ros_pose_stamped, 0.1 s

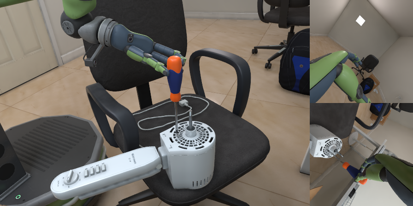R -2 -730 779, -44 -88 -17, 88 -38 -29, 20, tips 27 49 146, 24 87 145, 6 82 146. L 533 -87 1014, 38 -88 -27, -92 -36 -12, 118, tips 15 27 141, 23 -110 144, 6 -110 144. Camera -432 -980 987, 72 47 -52, 50 -86 -10
right_pose: {position: {x: -0.0020, y: -0.7304, z: 0.7787}, orientation: {x: 0.581, y: 0.495, z: -0.594, w: 0.254}}
right_gripper: {position: 0.0204}
right_thumb: {thumb_x: 0.0272, thumb_y: 0.0487, thumb_z: 0.1455}
right_index: {index_x: 0.0236, index_y: 0.0866, index_z: 0.1453}
right_middle: {middle_x: 0.0057, middle_y: 0.0816, middle_z: 0.1464}
left_pose: {position: {x: 0.5327, y: -0.0866, z: 1.0141}, orientation: {x: 0.638, y: -0.478, z: 0.524, w: 0.301}}
left_gripper: {position: 0.1181}
left_thumb: {thumb_x: 0.0151, thumb_y: 0.0275, thumb_z: 0.1409}
left_index: {index_x: 0.0232, index_y: -0.1102, index_z: 0.1438}
left_middle: {middle_x: 0.0061, middle_y: -0.1103, middle_z: 0.1437}

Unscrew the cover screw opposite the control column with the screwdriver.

right_pose: {position: {x: -0.0021, y: -0.7308, z: 0.7751}, orientation: {x: 0.579, y: 0.488, z: -0.598, w: 0.262}}
right_gripper: {position: 0.0056}
right_thumb: {thumb_x: 0.0277, thumb_y: 0.0886, thumb_z: 0.1305}
right_index: {index_x: 0.0231, index_y: 0.0635, index_z: 0.1418}
right_middle: {middle_x: 0.0060, middle_y: 0.0661, middle_z: 0.1421}
left_pose: {position: {x: 0.5327, y: -0.0867, z: 1.0141}, orientation: {x: 0.638, y: -0.478, z: 0.524, w: 0.301}}
